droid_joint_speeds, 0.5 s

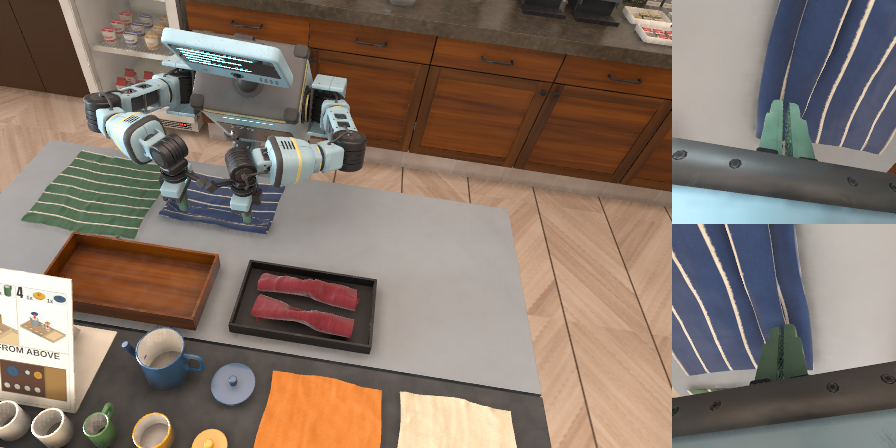R joints 146 23 -90 85 -73 98 -27, 571 -94 41, -8 0 -100, 100 1 -8, 3. L joints 145 22 -91 83 107 -99 -27, 575 93 40, -10 1 -100, -100 -1 10, 5. Torso joints 162. Base. Camera 1462 382 1010, -68 -3 -73, -13 99 9

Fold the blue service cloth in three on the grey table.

[-0.01, 0.01, -0.01, 0.02, -0.03, -0.03, 0.01, 0.94, -0.01, 0.01, 0.00, 0.02, -0.02, 0.02, 0.01, 0.94, 0.000, 0.000, 0.000, 0.000]
